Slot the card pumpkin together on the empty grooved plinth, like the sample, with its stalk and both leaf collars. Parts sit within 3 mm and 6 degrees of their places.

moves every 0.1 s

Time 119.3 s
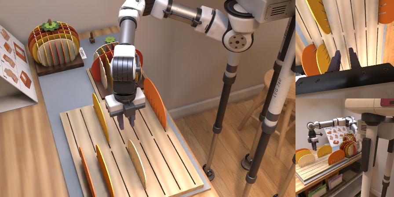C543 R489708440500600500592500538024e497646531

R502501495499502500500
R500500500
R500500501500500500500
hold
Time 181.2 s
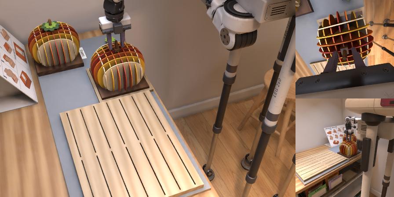C543 R473700538500600500593500537038e540651598

R498459516500492500515
R497472528500487500500
R496492536500483499524
R496513541500481499500
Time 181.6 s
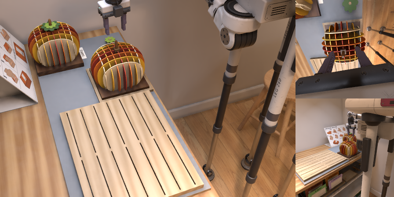C543 R471689548500600500585500552062e544649599

R495526541500481500510e516510510
R496533542500481500500e518510510
R496534542501481500509
R496536541500480500500
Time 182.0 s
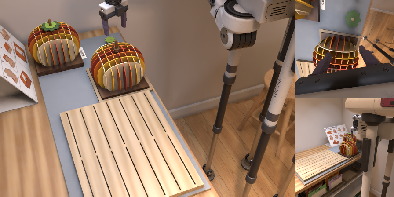C543 R469701564500600500569500572081e550654603

R495538540500481500508
R496541537500482500500
R497543534501484500505
R497546528501486500500
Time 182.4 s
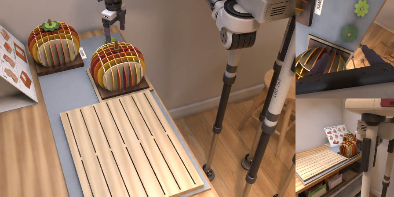C543 R467717579500600500549500587094e554664606

R497546522500489500500
R498540513500494501500
R500530507500497501500
R500516502
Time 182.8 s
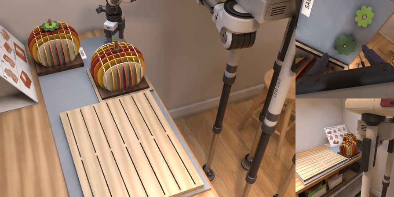C543 R466733585500600500539500592094e555673607

hold
R500500499
hold
hold
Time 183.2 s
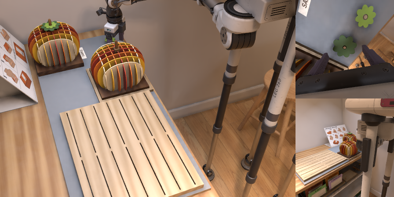C543 R466734585500600500539500592094e555673607

R500508500
R499517500
R499523499500501499500
R499520499
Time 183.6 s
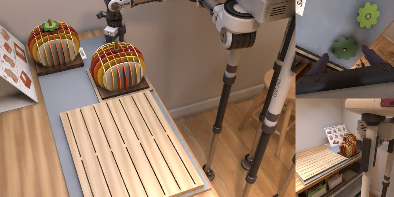C543 R466739585500600500539500592094e554676607

R500512500
hold
hold
R500500500500500500460
R500500500500500500460
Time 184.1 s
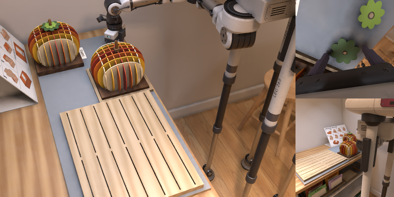C543 R466742585500600500540500592094e554677607

R500500500500500500460
hold
R500500500500500500460
R500500500500500500460
